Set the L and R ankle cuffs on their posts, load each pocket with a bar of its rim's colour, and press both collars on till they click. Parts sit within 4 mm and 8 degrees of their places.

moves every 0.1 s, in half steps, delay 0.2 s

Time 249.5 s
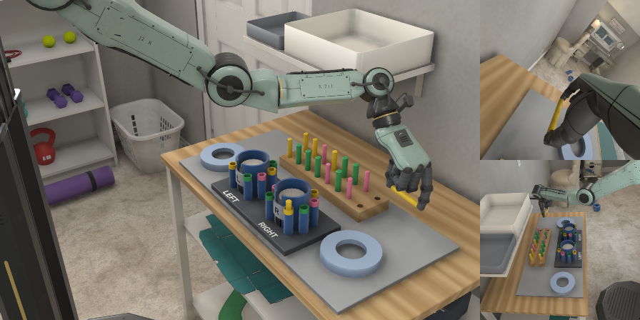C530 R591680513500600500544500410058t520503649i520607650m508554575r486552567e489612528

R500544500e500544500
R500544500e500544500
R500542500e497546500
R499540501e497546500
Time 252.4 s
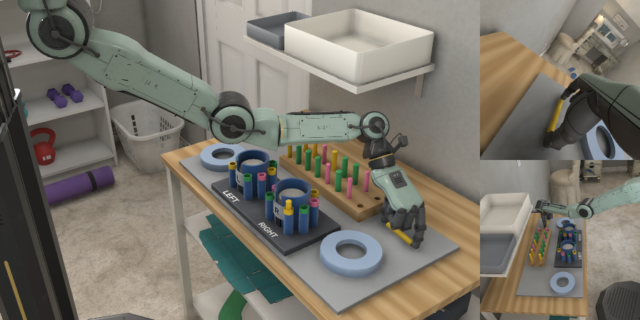C530 R591706513500600500544500410065t520498649i519612650m508553576r486552568e490634528

R500478500m500500507
R497458500r500500503
R497450500m500500503r500500502
R500454500
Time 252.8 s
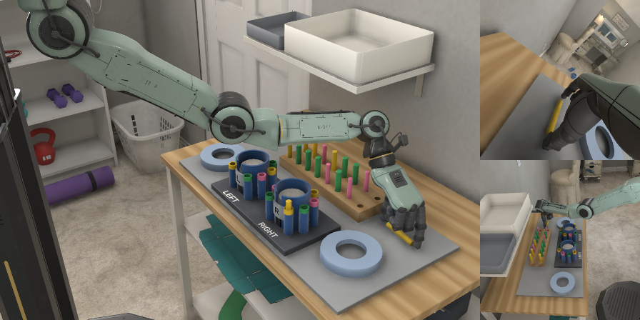C530 R591704513500600500544500410068t519496649i519616650m508553586r486548578e489634528

R501472499m500500501
R500492500
hold
hold
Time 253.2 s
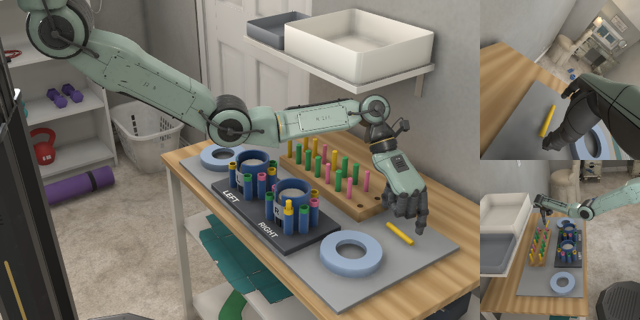C530 R591695513500600500544500410068t519496649i519616650m508553589r486548580e488636528

hold
Ri500501500
Rt500498500i500503500
Rt500495499i500506499
Rt500492499i500507499
Rt500493499i500506499
hold
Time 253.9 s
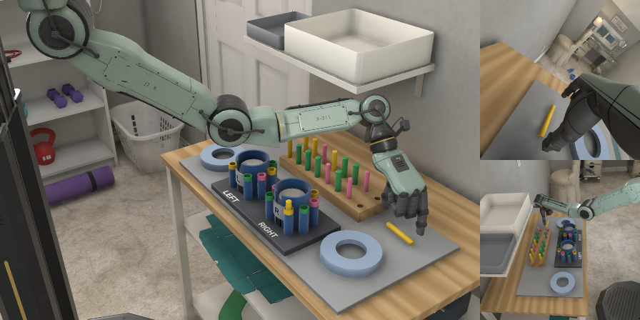C530 R591695513500600500544500410074t519493649i519620649m508553590r486548580e488636528

hold
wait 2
R505502494500482500500t500503501i500496501
R509506487500462500500t500506501i500493501
R508506485500450500500t500509501i500491501
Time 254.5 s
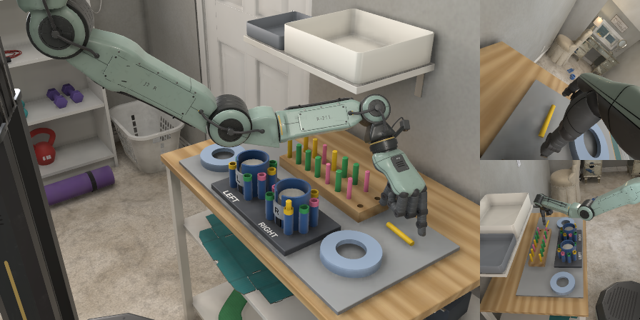C530 R591695513500600500544500410082t519487648i519624649m508553590r486548580e488636528

R507504490501446499500t500510500i500493499
R505504491501446499500t500510500i500497498
R504504493501446499500t500511500i500498498
R503504494500446500500t500511500i500497499
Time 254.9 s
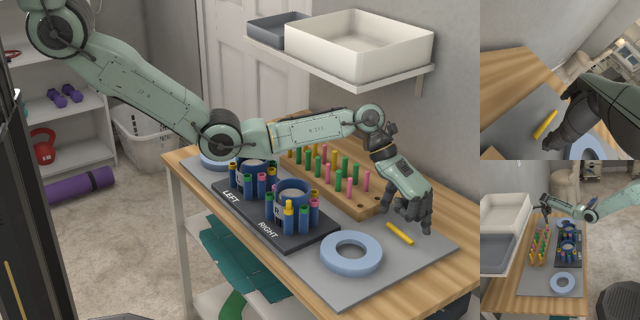C530 R593696511499600500572500431066t520497649i519611652m508553590r486548580e482643523

R503504494500446500500t500510496i500493500
R503502494501446499500t500510489i500490496
R503502494501446499500t501510484i500489490
R503504494501446499500i501490485
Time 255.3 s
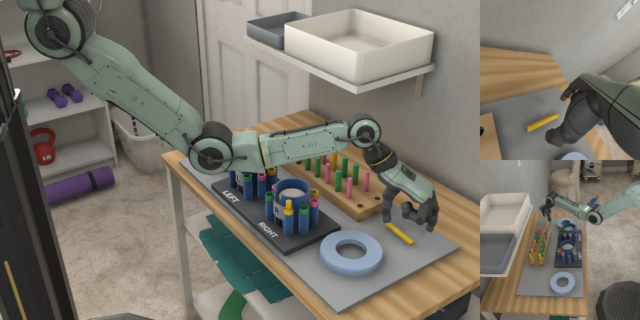C530 R593697510499600499594500466049t520511648i520606650m508553590r486548580e478648517

R503504494501444501500t502506490i502491485
R502504491501444501500t501507495i502492491
R504506490503446500500t501508497i502491496
R504510487503454500500t500509499i501491499
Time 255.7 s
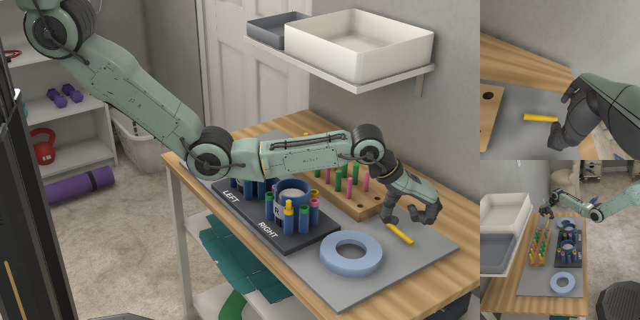C530 R594697508500600499600500508031t521521632i521591635m508553590r486548580e479646510

R504510484500462500500i501494499
R501506490500478500500i500496500
Rt501500500i500498500
Rt501500500
